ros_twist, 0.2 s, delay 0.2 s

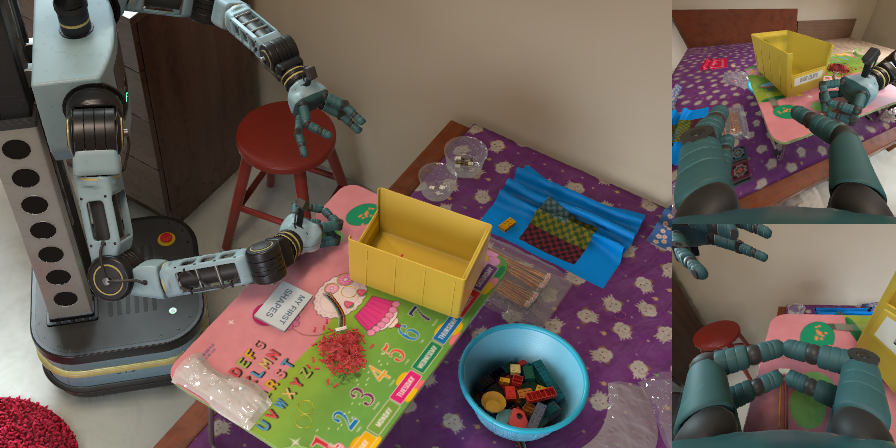R 498 -325 756, 64 71 -29, 75 -67 0, 0, tips 19 -6 107, 19 6 107, -19 8 110, -19 -9 110. L 535 -182 839, 36 -87 -34, -93 -38 0, 64, tips 19 14 131, 19 -66 131, -19 -66 131, -19 67 131. Camera 274 -1676 2259, 12 66 -75, 98 -18 0

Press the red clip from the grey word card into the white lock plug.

right_twist: {linear: {x: 0.000, y: -0.003, z: 0.015}, angular: {x: 0.00, y: 0.00, z: 0.00}}
right_gripper: {position: 0.000}
right_thumb: {thumb_x: 0.000, thumb_y: 0.000, thumb_z: 0.000}
right_index: {index_x: 0.000, index_y: 0.000, index_z: 0.000}
right_middle: {middle_x: 0.000, middle_y: 0.000, middle_z: 0.000}
right_ring: {ring_x: 0.000, ring_y: 0.000, ring_z: 0.000}
left_twist: {linear: {x: 0.000, y: 0.000, z: 0.000}, angular: {x: 0.00, y: 0.00, z: 0.00}}
left_gripper: {position: 0.064}
left_thumb: {thumb_x: 0.000, thumb_y: 0.000, thumb_z: 0.000}
left_index: {index_x: 0.000, index_y: 0.000, index_z: 0.000}
left_middle: {middle_x: 0.000, middle_y: 0.000, middle_z: 0.000}
left_ring: {ring_x: 0.000, ring_y: 0.000, ring_z: 0.000}
